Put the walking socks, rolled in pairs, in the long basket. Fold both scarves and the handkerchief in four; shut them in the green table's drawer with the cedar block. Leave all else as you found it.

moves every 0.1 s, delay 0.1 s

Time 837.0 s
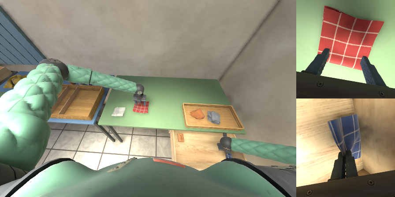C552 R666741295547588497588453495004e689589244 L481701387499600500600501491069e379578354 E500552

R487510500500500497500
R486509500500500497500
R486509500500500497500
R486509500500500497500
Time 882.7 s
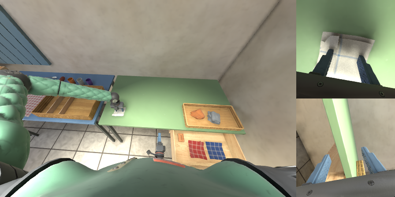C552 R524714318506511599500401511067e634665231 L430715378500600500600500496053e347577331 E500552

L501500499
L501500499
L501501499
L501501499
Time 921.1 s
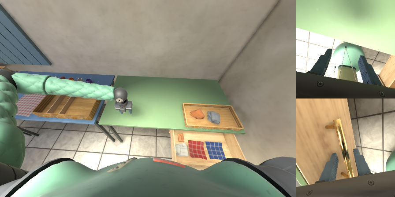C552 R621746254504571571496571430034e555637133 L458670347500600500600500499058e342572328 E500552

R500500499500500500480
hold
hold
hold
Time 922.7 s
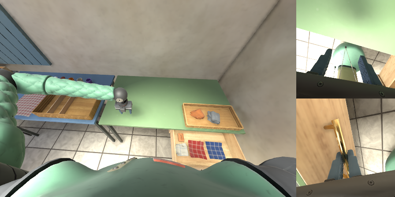C552 R621746254504571570495570429012e554637133 L458670347500600500600500499058e342572328 E500552

R502498512
R502498517
R502498520
R502498522
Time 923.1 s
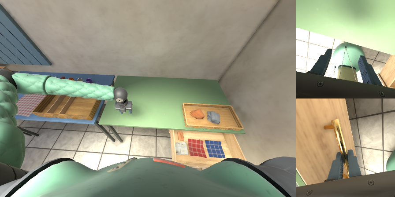C552 R621746259504572570495570428012e555640136 L458670347500600500600500499058e342572329 E500552

R502498522
R502498522
R502498521
R502498521
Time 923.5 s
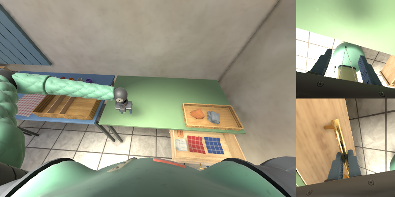C552 R622746266504572569495570428012e555645140 L458670347500600500600500499058e342572328 E500552

R502498522
R502498523
R502498522
R502498521
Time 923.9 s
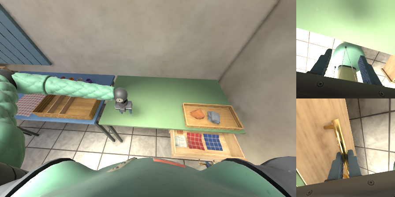C552 R622746274504572569495570428012e555650145 L458670347500600500600500499058e342572328 E500552

R502498521
R502498521
R502498522
R502498522e498513516
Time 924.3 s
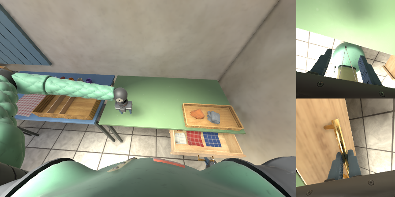C552 R623746281504572569495570428012e555654150 L458670347500600500600500499058e342572328 E500552

R502498522
R501498521
R501498522
R501498522
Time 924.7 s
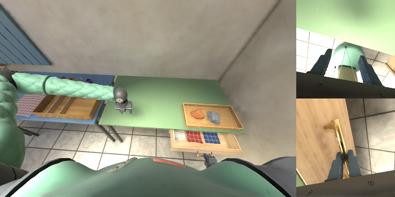C552 R623746288504572569495570428012e554659155 L458670347500600500600500499058e342572328 E500552

R501498522
R501498522
R501498522
R501498522
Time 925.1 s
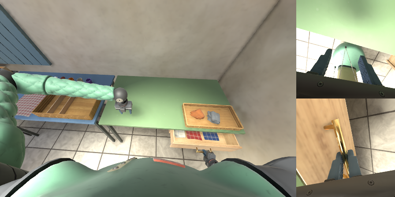C552 R624746296504572569495570428012e554663161 L458670347500600500600500499058e342572328 E500552

R501498521
R501498521
R501498521
R501498522
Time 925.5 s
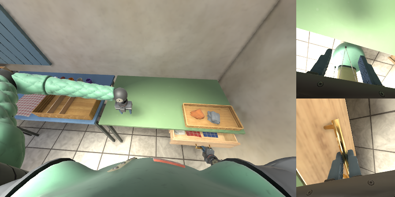C552 R624746302504572569495569428012e555666165 L458670347500600500600500499058e342572328 E500552

R501498522
R501498522
R501498522
R501498522
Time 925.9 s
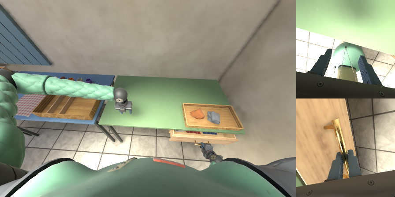C552 R625746311504572569495570428012e556670173 L458670347500600500600500499058e342572328 E500552

R500498520
R500498518
R500498515
R500498512
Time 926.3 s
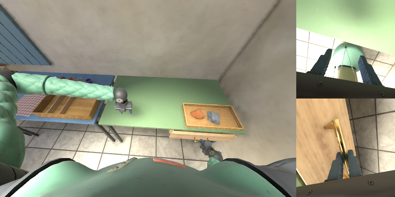C552 R625746317504572569495570428012e556673177 L458670347500600500600500499058e342572328 E500552

hold
R499498505
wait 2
R499498505
R499498507
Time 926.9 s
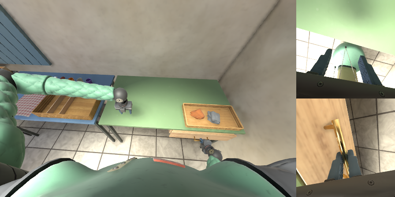C552 R625746318504572570495570428012e556673179 L458670347500600500600500499058e342572328 E500552

R500498508
R500498508
R500498508
R500498509
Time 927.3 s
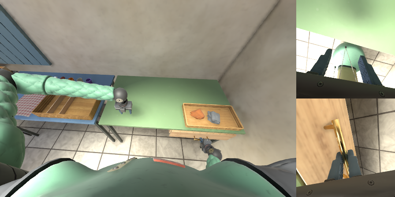C552 R625746320504572570495570428012e557674180 L458670347500600500600500499058e342572328 E500552

R500498509
R499498509
R499498508
R499498508
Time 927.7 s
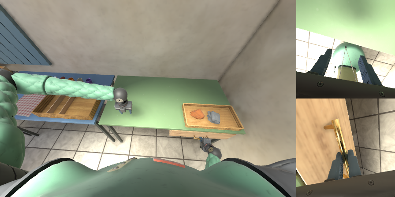C552 R625746322504572570495570428012e557675181 L458670347500600500600500499058e342572328 E500552

R499498508
R499498509
R499498509
R500498511
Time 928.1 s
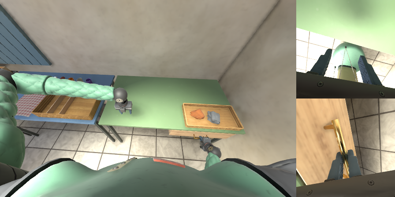C552 R625746323504572569495569428012e557675183 L458670347500600500600500499058e342572328 E500552

R500498499501500500500
hold
hold
hold
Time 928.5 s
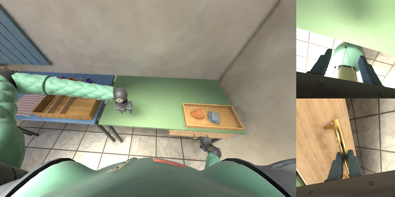C552 R625746322504572570495570428012e557675182 L458670346500600500600500499058e342572327 E500552

hold
hold
R499498500501499500520
hold
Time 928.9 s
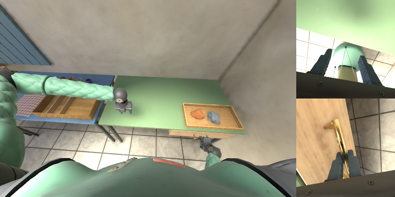C552 R625746323504572570495570429012e557675182 L458670346500600500600500499058e342572327 E500552

R499498500
hold
hold
hold
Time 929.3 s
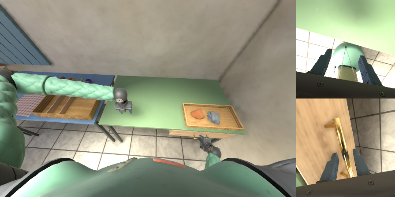C552 R625746323504571570496570429032e557675182 L458670346500600500600500499058e342572327 E500552

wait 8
R501499499
hold
hold
hold
R501496495
R501493491
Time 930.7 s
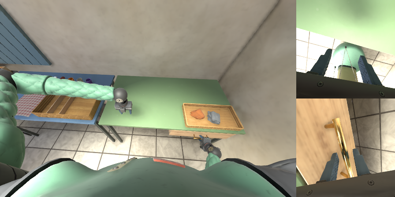C552 R625746323504571570496570429032e557675181 L458670346500600500600500499058e342572327 E500552

R500489487500501500500
R500485484500501500504e502493484
R500481482499501500500e505491481
R501480481498500500509e501491484
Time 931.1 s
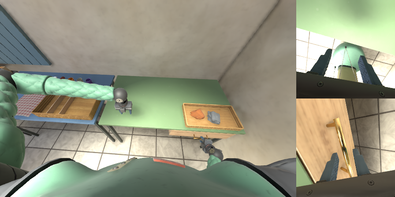C552 R625740317505571570495570429032e558671174 L458670346500600500600500499058e342572327 E500552

R500479481497500501500
R500478482497500501506
R501478482496500500500
R501477483496500500505
